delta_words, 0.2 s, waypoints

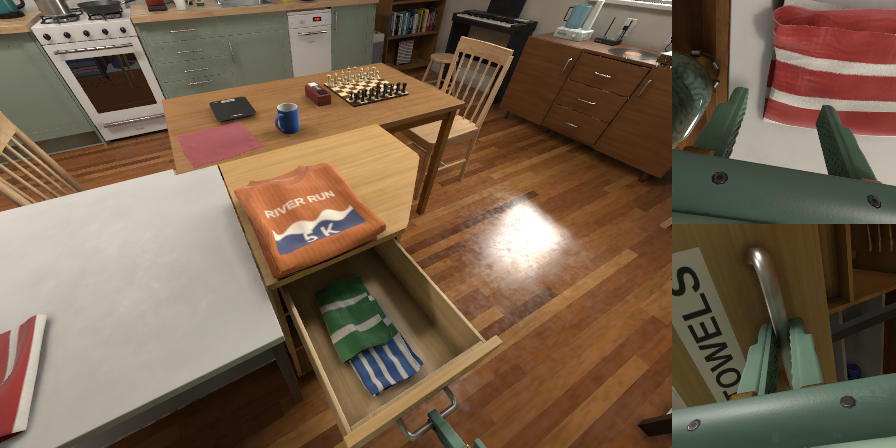R 195 650 95, -41 35 84, 17 93 -31, 12. L -543 430 42, -3 100 6, -41 -7 91, 58. Base. Head 0 46. Camera 1284, 0 72 70, 100 0 0

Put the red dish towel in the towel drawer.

R up 1 away 2 tipaway 0 close 6 L left 6 down 2 near 6 tipaway 0 B500500500
